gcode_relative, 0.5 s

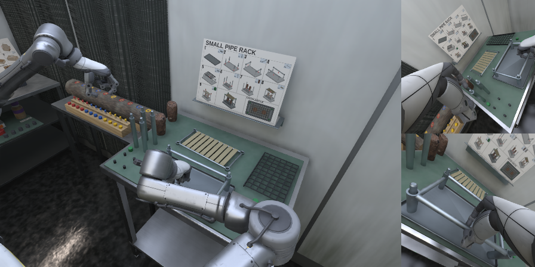R 584 -22 82, 0 -2 -100, 100 -3 0, 2, tips 17 35 122, 19 59 124, 7 48 68, -11 46 60. L 608 333 336, 0 0 -100, -88 48 0, 21, tips 16 -25 122, 17 -77 124, 6 -47 80, -11 -44 72. Base. Camera 137 -364 745, 69 40 -60, 52 -85 4

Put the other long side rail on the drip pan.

T1 G91 G1 X0.0 Y-0.3 Z-0.8 A0.0 B0.0 C0.0 S10.2
T1 M100 (thumb) -1.3 -18.1 3.7
T1 M100 (index) -3.1 17.0 5.9
T2 G91 G1 X0.0 Y0.0 Z0.0 A0.0 B0.0 C0.0 S20.5
